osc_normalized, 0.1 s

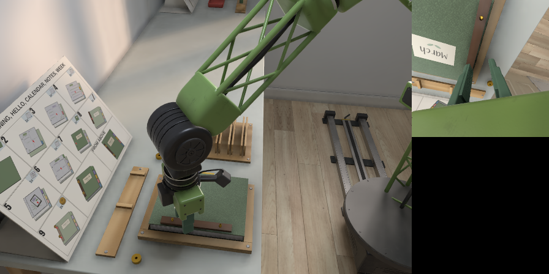R 1020 139 67, 0 0 -100, -7 100 0, 34. Base. Camera 1116 551 659, -25 -72 -64, -95 32 1

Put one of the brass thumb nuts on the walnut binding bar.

[0.055, 0.007, -0.001, 0.000, 0.001, 0.232, 0.35, 0.000, 0.000, 0.000]
